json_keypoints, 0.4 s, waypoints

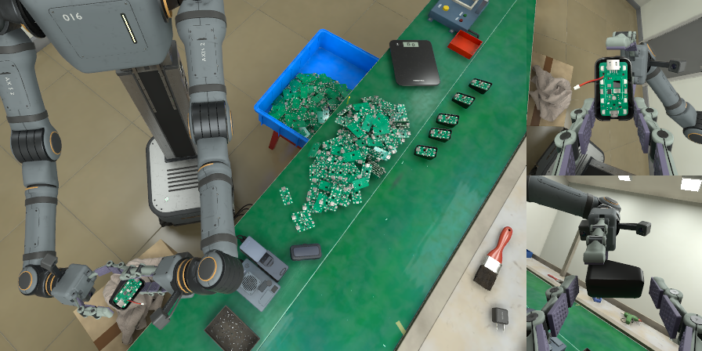R 654 -45 345, 29 90 31, 84 -39 37, 82. L 643 -1 355, -13 -81 -57, -53 -43 73, 42. Camera 763 239 1135, -37 7 -93, 17 99 1
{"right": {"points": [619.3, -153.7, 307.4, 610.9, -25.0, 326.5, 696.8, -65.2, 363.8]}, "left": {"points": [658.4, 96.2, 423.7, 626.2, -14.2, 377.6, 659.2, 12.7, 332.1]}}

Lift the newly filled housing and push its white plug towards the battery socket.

{"right": {"points": [619.7, -153.7, 307.3, 610.8, -25.0, 325.9, 696.7, -64.8, 363.7]}, "left": {"points": [657.5, 93.4, 422.1, 627.2, -15.2, 372.8, 656.4, 7.9, 333.6]}}
